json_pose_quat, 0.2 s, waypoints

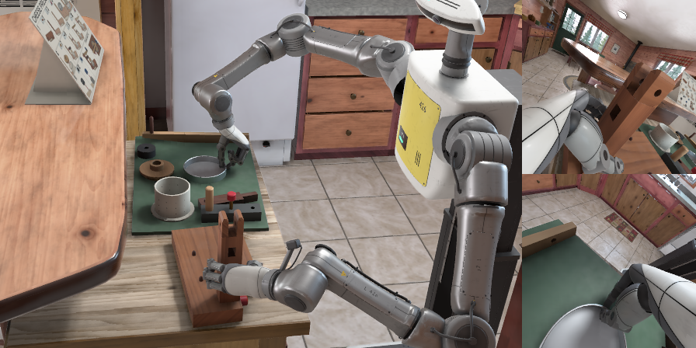R 524 -421 35, 32 2 -95, -95 -7 -32, 0, tips 17 40 134, 17 61 135, 7 46 80, -11 44 71. L 598 190 137, 5 -90 -43, -100 -5 -1, 72, tips 11 -7 134, 25 -95 135, 6 -95 135, -12 -96 131. Base. Camera 812 1472 1163, -18 -84 -52, -98 18 5
{"right": {"position": [0.524, -0.421, 0.035], "rotation": [0.117, -0.723, 0.672, -0.109], "gripper": 0.000, "thumb": [0.017, 0.040, 0.134], "index": [0.017, 0.061, 0.135], "middle": [0.007, 0.046, 0.080], "ring": [-0.011, 0.044, 0.071]}, "left": {"position": [0.598, 0.190, 0.137], "rotation": [0.367, 0.608, -0.585, 0.391], "gripper": 0.072, "thumb": [0.011, -0.007, 0.134], "index": [0.025, -0.095, 0.135], "middle": [0.006, -0.095, 0.135], "ring": [-0.012, -0.096, 0.131]}, "base": [0.000, 0.000, 0.000]}

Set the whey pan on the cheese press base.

{"right": {"thumb": [0.020, 0.067, 0.122], "index": [0.023, 0.035, 0.123], "middle": [0.007, 0.047, 0.077], "ring": [-0.011, 0.044, 0.068]}, "left": {"thumb": [0.012, -0.007, 0.133], "index": [0.025, -0.095, 0.136]}}
